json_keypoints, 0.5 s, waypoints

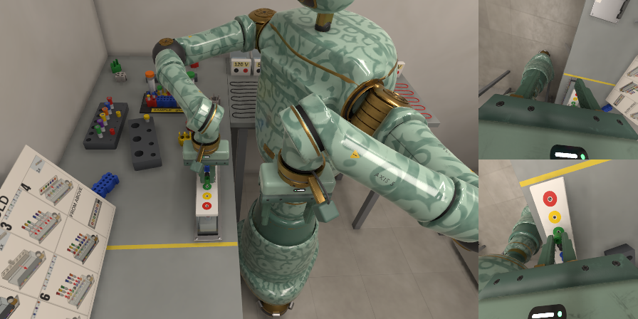R 385 45 150, 0 0 -100, 89 -45 0, 15. L 362 332 328, -1 0 -100, 90 -43 -1, 68. Base. Camera 619 559 805, -38 -59 -72, -87 50 5
{"right": {"points": [385.7, 45.0, 270.4, 369.8, 52.5, 150.5, 400.7, 37.0, 150.4]}, "left": {"points": [363.2, 331.8, 447.7, 402.0, 312.9, 327.3, 322.4, 351.3, 328.0]}, "base": [0.0, 0.0, 0.000]}

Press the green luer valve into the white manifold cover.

{"right": {"points": [384.8, 43.7, 259.9, 375.2, 48.1, 139.9, 393.5, 38.9, 139.9]}, "base": [0.1, -0.1, 0.000]}
